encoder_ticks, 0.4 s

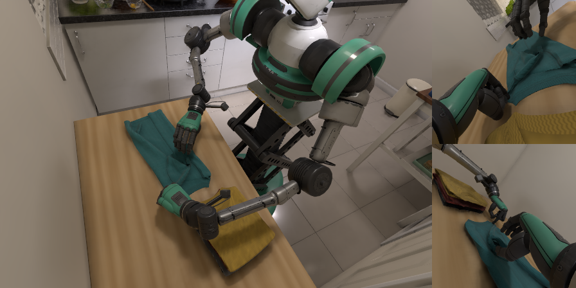R joints 34 53 -67 125 -12 -27 63, 429 -8 845, 40 38 -83, 62 55 55, 36, tips 15 22 124, 21 72 125, 4 72 125, -13 73 122, -28 74 109. L joints 40 24 -25 66 89 -70 -77, 564 113 793, 9 -36 -93, -20 91 -37, 0, tips 21 -44 80, 19 -40 121, 6 -44 75, -10 -40 66, -22 -39 59. Torso joints 250. Base. Camera 687 429 1485, -43 -49 -76, -83 55 11
2440,2656,1281,3468,1915,1741,2761,36,15,22,124,21,72,125,4,72,125,-13,73,122,-28,74,109,2501,2321,1765,2804,3060,1249,1172,0,21,-44,80,19,-40,121,6,-44,75,-10,-40,66,-22,-39,59,250,0,0,2048

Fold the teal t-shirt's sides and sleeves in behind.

2554,2664,1228,3528,2070,1600,2713,35,15,21,124,21,72,125,4,72,125,-13,72,122,-28,75,109,2501,2321,1765,2803,3060,1249,1171,0,22,-44,80,19,-38,120,6,-44,75,-10,-40,66,-22,-39,60,249,0,0,2048
